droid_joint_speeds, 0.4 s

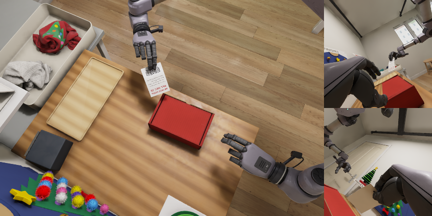R joints 4 30 90 128 -71 -95, 465 -187 189, 34 82 -46, 7 47 88, 0, tips 15 40 124, 21 52 124, 5 51 125, -12 43 56, -28 40 51. L joints -16 38 116 112 -51 -68, 379 183 162, 22 -68 -70, -41 59 -70, 51, tips 15 -14 124, 24 -80 125, 5 -80 125, -11 -40 66, -27 -38 59. Torso joints 630. Base. Camera 623 197 890, -14 -31 -94, -86 51 -3

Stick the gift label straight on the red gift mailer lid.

[0.00, 0.00, 0.00, 0.00, 0.00, 0.00, 1.00, 0.000, 0.000, 0.000, 0.000, 0.000, 0.000, 0.000, 0.000, 0.000, 0.000, 0.000, 0.000, 0.000, 0.000, 0.000, 0.00, 0.01, 0.00, 0.01, 0.00, 0.00, 0.47, 0.000, 0.000, 0.000, 0.000, 0.000, 0.000, 0.000, 0.000, 0.000, 0.000, 0.000, 0.000, 0.000, 0.000, 0.000, 0.000, -0.078, 0.205, -0.262]
